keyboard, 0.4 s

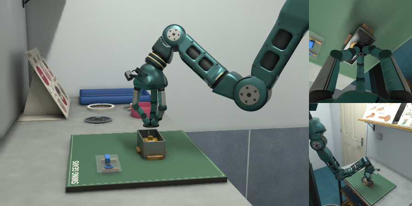R -9 268 1128, 0 100 0, 96 0 30, 7, tips 0 -11 152, 12 7 152, -10 6 152. Base. Camera 373, 0 19 98, 100 0 0

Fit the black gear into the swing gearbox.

> a4 w6 x7
